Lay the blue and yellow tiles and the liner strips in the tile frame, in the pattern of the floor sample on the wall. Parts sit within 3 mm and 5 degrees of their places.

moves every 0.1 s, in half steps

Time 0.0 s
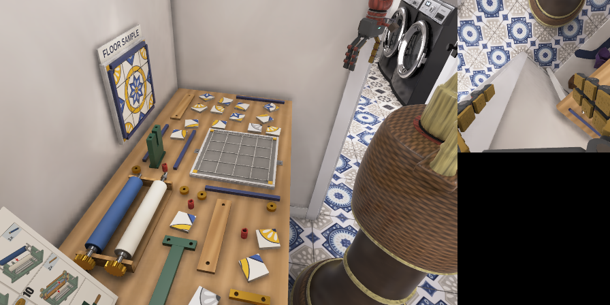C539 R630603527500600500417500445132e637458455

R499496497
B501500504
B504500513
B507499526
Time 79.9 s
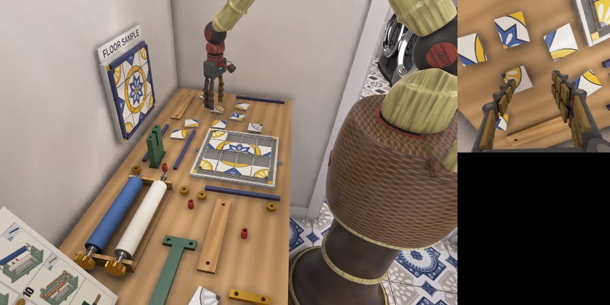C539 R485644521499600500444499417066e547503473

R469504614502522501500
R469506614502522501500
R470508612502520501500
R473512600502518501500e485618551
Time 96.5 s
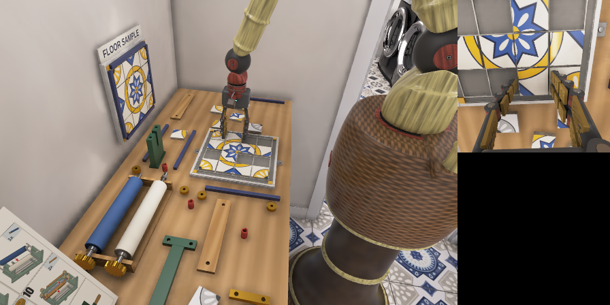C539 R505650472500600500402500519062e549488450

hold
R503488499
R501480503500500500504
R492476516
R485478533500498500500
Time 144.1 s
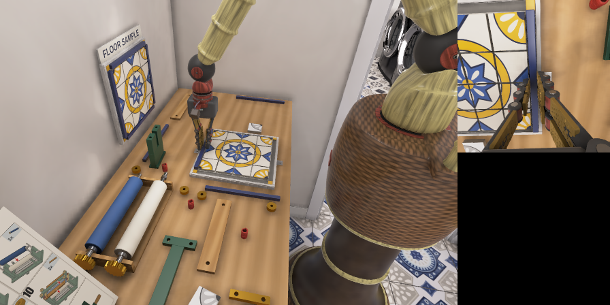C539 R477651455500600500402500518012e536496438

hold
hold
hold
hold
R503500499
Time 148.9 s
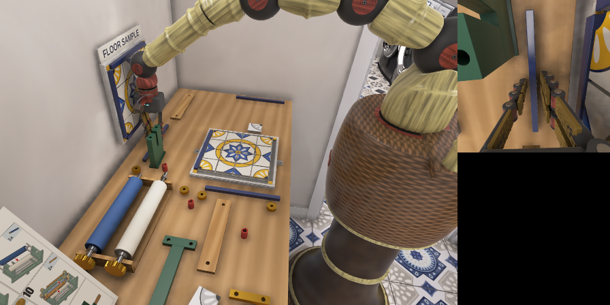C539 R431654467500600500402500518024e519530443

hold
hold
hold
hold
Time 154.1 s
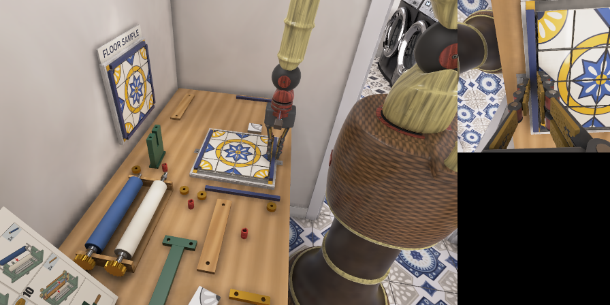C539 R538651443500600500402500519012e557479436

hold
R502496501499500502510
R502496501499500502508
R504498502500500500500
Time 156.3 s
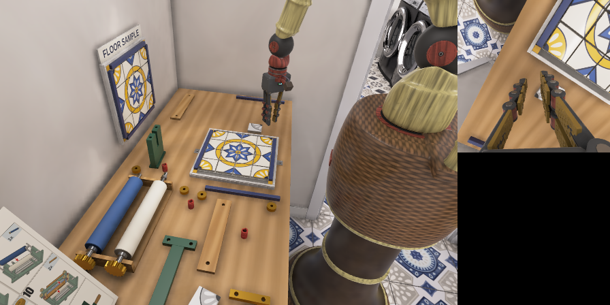C539 R540642488500600499409499459025e570477462

R508498614502454501500
R506498615503454499500
R507500613503454499500
R505502613502454501500
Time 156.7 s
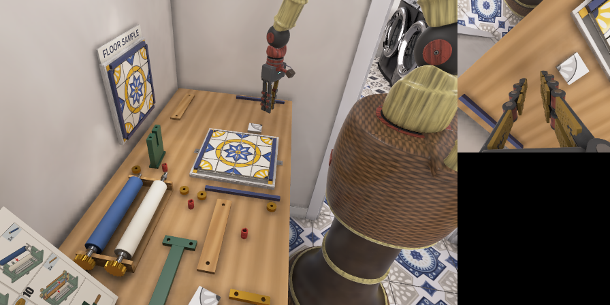C539 R541643512500600499427499431025e573482474

R505504613502454501500
R505504613504454500500
R506506611504454500500
R507508609502454501500
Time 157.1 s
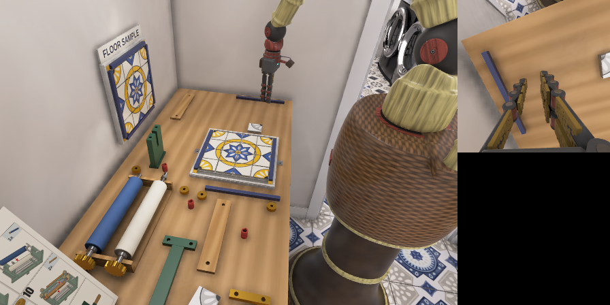C539 R542645540500600499458499409025e576490486

R505512602502458501500
R505516588502464501500
R503518559503474499500
R503516532503486499500
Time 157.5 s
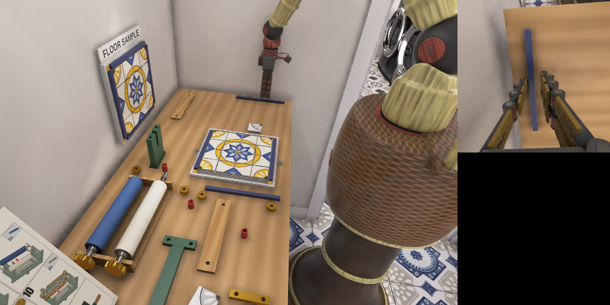C539 R543649557500600499480499402025e577500496

R501506512504494502500
hold
R502496496
hold
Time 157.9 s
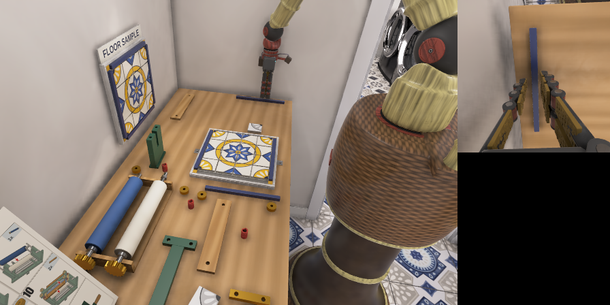C539 R543649557499600500482500402025e577501497

hold
hold
R500496496
R498496495
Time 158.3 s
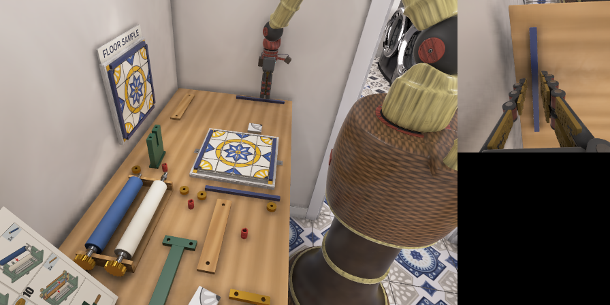C539 R543650557499600500482500402025e577501497

R498496495
hold
hold
hold
R487502500
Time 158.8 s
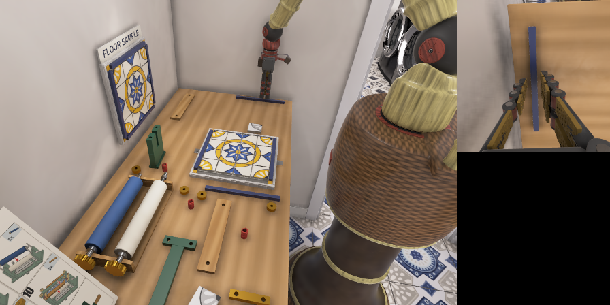C539 R543650557499600500482500402025e577501496

R474508503
R475512502
R485512500
R495512497500500500500
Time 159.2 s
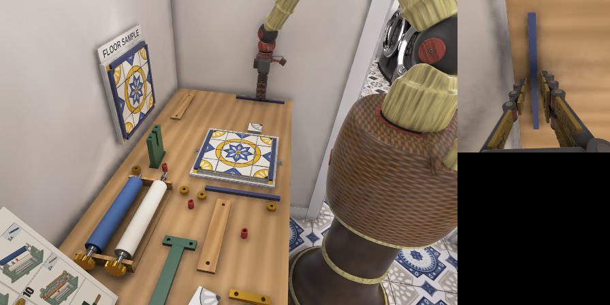C539 R538653558500600500482500402025e574505497

R502510496
hold
hold
R501496498
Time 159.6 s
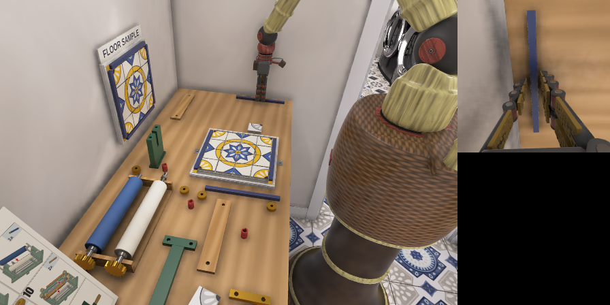C539 R538654558500600500482500402025e574506498

R501496498500500500482
hold
hold
hold
hold
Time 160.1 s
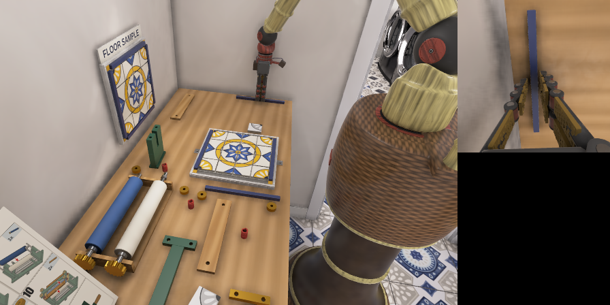C539 R538654558500600500482500402018e574507498

hold
hold
hold
hold
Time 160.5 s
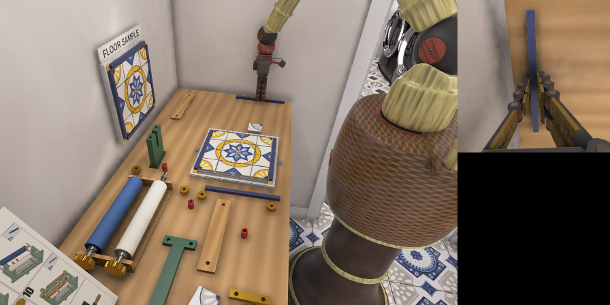C539 R538654558500600500482500402013e574507498

hold
R501492498
R502480496
R497470488
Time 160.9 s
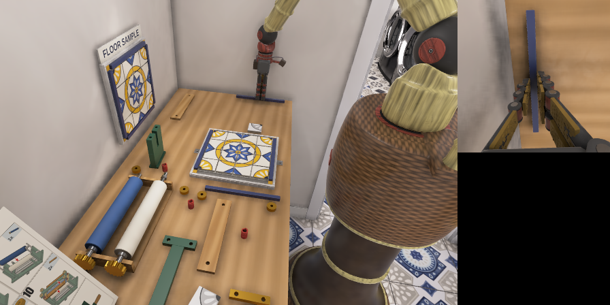C539 R538652558500600500482500402012e574506497

R492464470
R485466447
R478468424
R473472406
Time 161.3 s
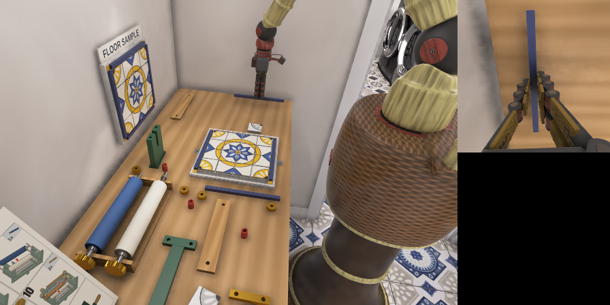C539 R534646546500600500482500402012e572498491

R470478398
R469482397
R470484400
R470488398
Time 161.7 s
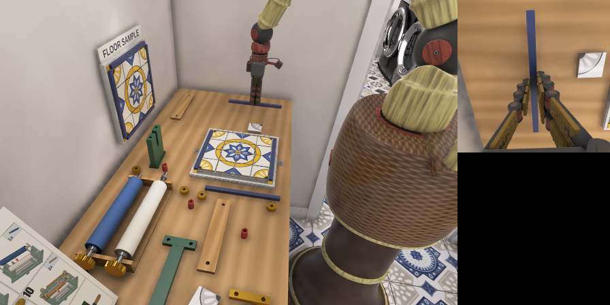C539 R527643525500600501482501402012e568489479

R470490398
R469492395
R469492397
R469496397
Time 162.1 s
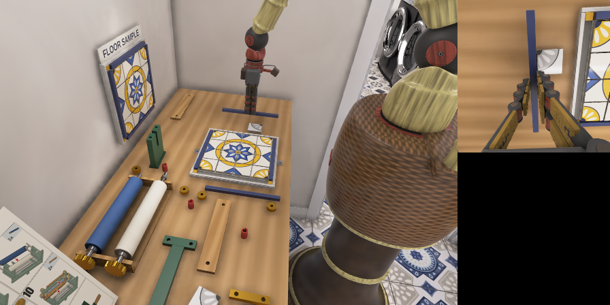C539 R521643503500600500482500402012e563484468

R470498398
R472502403
R473508410
R480514429
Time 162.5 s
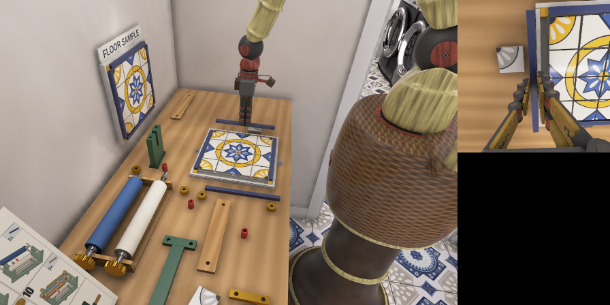C539 R515644485500600500482500402012e557483457

R487516457
R494512480
hold
R502498501500500500500
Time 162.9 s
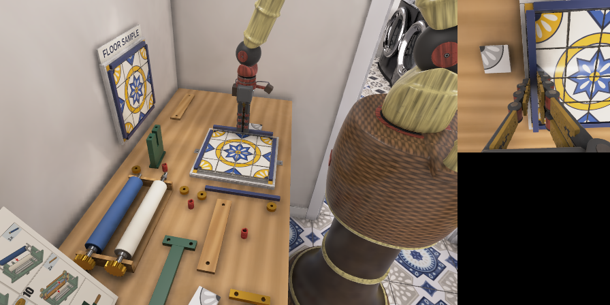C539 R513647479500600500481500402012e555485454

hold
R503496499
hold
hold
hold
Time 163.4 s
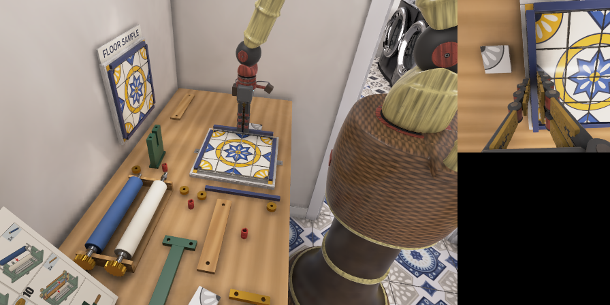C539 R513647479500600500482500402012e555484454

R504496502
hold
hold
hold
R504508502
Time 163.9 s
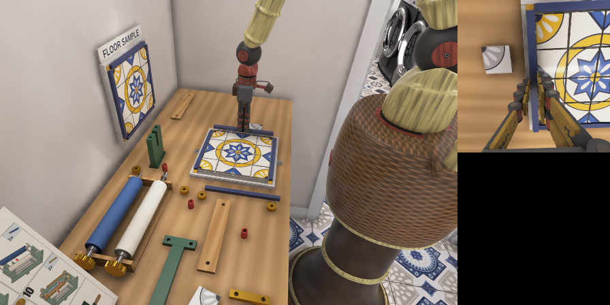C539 R514647479500600500481500402012e555484455

R505518503
R505518503
R502508501
hold
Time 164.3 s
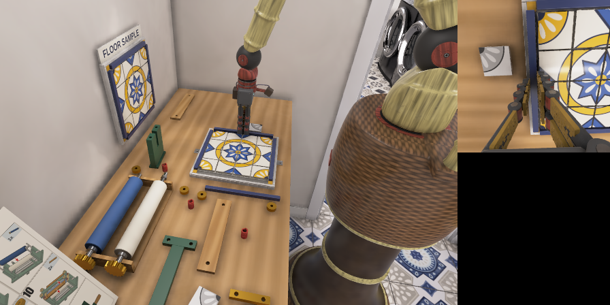C539 R514650480500600500482500402012e553487456

hold
hold
hold
R502498501500500500510
R502498501500500500508
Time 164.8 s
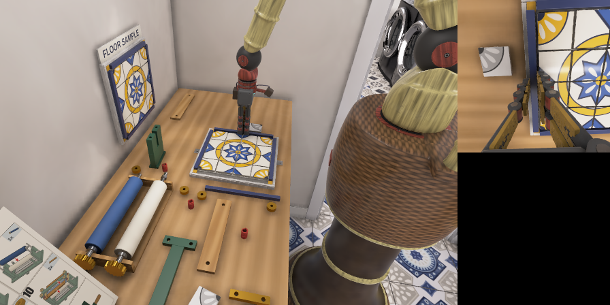C539 R514651480500600500482500402012e553487456

hold
hold
hold
hold
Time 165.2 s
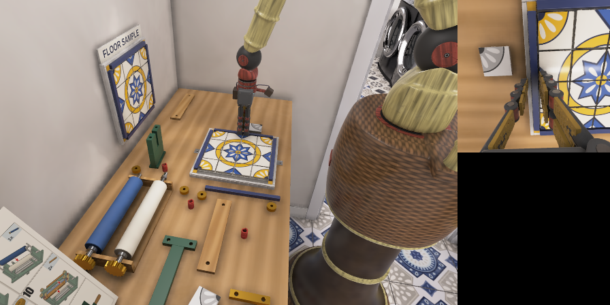C539 R514650480500600500481500402021e553487456

hold
hold
R503490499
R503480495500500500504
R501470478
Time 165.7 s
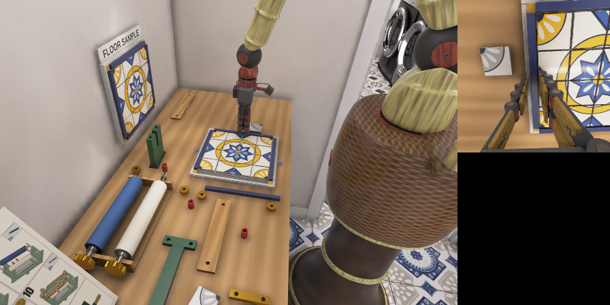C539 R514649480500600500481500402021e554486455

R501468454
R502474424
R504480401
R503486389
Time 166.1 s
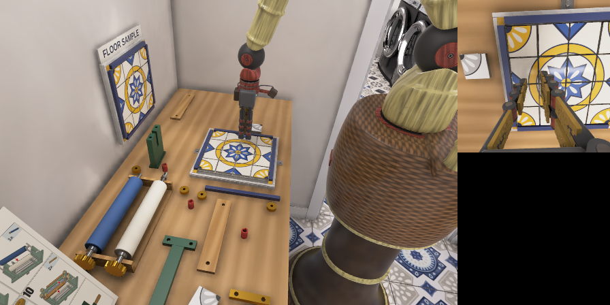C539 R514644465500600500482500402025e555480446

R500490385
R501496384500498500500
R503498384
R502500386
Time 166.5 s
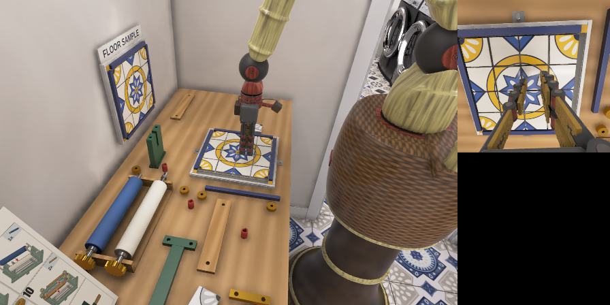C539 R514643441500600501482501402025e553477430

R504502387
R504506387
R504510387
R503514395497498501500
